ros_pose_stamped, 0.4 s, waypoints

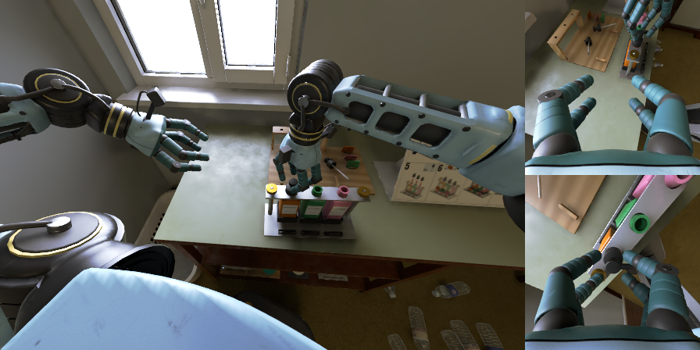R 399 86 188, 0 1 -100, -51 -86 -1, 27, tips 19 -22 131, 19 22 131, -19 21 131, -19 -21 131. L 329 301 251, 48 -60 -64, -78 -63 0, 50, tips 19 33 131, 19 -33 131, -19 -33 131, -19 33 131. Base. Camera 121 36 533, 57 28 -77, 44 -90 0
right_pose: {position: {x: 0.3994, y: 0.0855, z: 0.1877}, orientation: {x: -0.965, y: 0.263, z: 0.000, w: 0.005}}
right_gripper: {position: 0.0273}
right_thumb: {thumb_x: 0.0189, thumb_y: -0.0219, thumb_z: 0.1313}
right_index: {index_x: 0.0186, index_y: 0.0217, index_z: 0.1306}
right_middle: {middle_x: -0.0186, middle_y: 0.0214, middle_z: 0.1308}
right_ring: {ring_x: -0.0186, ring_y: -0.0212, ring_z: 0.1305}
left_pose: {position: {x: 0.3291, y: 0.3011, z: 0.2512}, orientation: {x: 0.817, y: -0.392, z: 0.381, w: 0.182}}
left_gripper: {position: 0.0498}
left_thumb: {thumb_x: 0.0186, thumb_y: 0.0331, thumb_z: 0.1311}
left_index: {index_x: 0.0186, index_y: -0.0329, index_z: 0.1312}
left_middle: {middle_x: -0.0186, middle_y: -0.0326, middle_z: 0.1309}
left_ring: {ring_x: -0.0186, ring_y: 0.0330, ring_z: 0.1309}
base: {forward: 0.0000, left: 0.0000, turn_left: 0.000}

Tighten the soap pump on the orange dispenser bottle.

right_pose: {position: {x: 0.3995, y: 0.0858, z: 0.1558}, orientation: {x: -0.965, y: 0.261, z: 0.001, w: 0.005}}
right_gripper: {position: 0.0272}
right_index: {index_x: 0.0186, index_y: 0.0216, index_z: 0.1306}
right_middle: {middle_x: -0.0186, middle_y: 0.0215, middle_z: 0.1304}
right_ring: {ring_x: -0.0186, ring_y: -0.0211, ring_z: 0.1305}
left_thumb: {thumb_x: 0.0186, thumb_y: 0.0327, thumb_z: 0.1312}
left_index: {index_x: 0.0186, index_y: -0.0332, index_z: 0.1312}
left_middle: {middle_x: -0.0186, middle_y: -0.0334, middle_z: 0.1309}
left_ring: {ring_x: -0.0186, ring_y: 0.0333, ring_z: 0.1308}
